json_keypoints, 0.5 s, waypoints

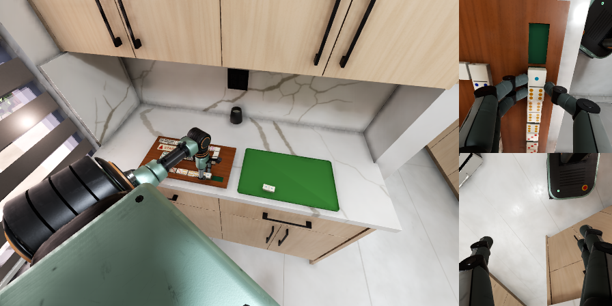R 228 -271 119, 0 -10 -100, 5 99 -10, 126, tips 0 -75 146, 12 74 147, -12 74 147. L 417 459 44, 0 -1 -100, -88 -47 0, 23, tips 0 21 145, 12 -18 147, -12 -18 147. Base. Head 40 50. Camera 111 51 783, 49 42 -76, 64 -77 0
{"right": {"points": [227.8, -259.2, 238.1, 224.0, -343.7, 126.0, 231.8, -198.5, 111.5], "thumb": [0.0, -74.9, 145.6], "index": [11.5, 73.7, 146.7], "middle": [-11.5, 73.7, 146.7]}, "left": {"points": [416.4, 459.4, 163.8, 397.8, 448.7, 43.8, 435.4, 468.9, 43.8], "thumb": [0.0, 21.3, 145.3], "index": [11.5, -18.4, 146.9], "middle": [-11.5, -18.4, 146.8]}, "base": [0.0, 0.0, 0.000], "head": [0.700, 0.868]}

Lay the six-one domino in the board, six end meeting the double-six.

{"right": {"points": [226.7, -259.8, 238.1, 224.1, -344.1, 125.7, 232.6, -198.9, 111.6], "index": [11.5, 73.6, 146.8], "middle": [-11.5, 73.6, 146.8]}, "left": {"points": [416.4, 459.3, 155.8, 404.0, 452.0, 35.8, 429.3, 465.6, 35.8], "thumb": [0.0, 13.3, 142.6], "index": [11.5, -12.5, 145.1], "middle": [-11.5, -12.4, 145.0]}, "base": [0.1, -0.3, 0.000], "head": [0.697, 0.868]}
